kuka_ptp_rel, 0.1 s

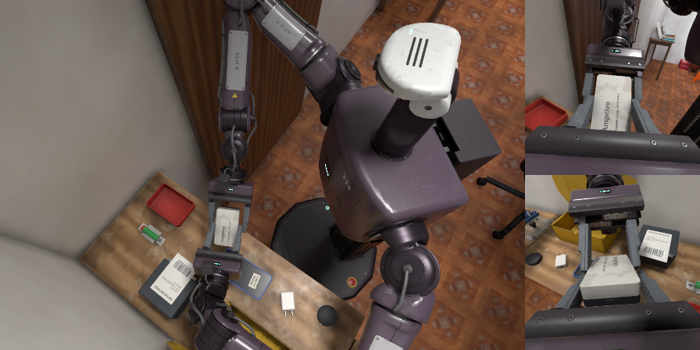R joints -50 136 30 135 4 -6 -85, 405 -1 156, 29 76 -58, 93 -36 0, 78. L joints 62 51 -69 103 -51 47 -139, 411 16 180, -34 -90 -27, -93 36 0, 57. Torso joints 735. Base. Camera 370 245 1024, -9 -39 -92, -97 23 0

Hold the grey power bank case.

R: PTP_REL {A1 -0.09, A2 0.08, A3 0.05, A4 -0.06, A5 0.02, A6 -0.02, A7 0.03}
R: GRIP(38.0)
L: PTP_REL {A1 -0.12, A2 -0.02, A3 0.01, A4 -0.12, A5 0.12, A6 0.20, A7 -0.08}
L: GRIP(47.1)
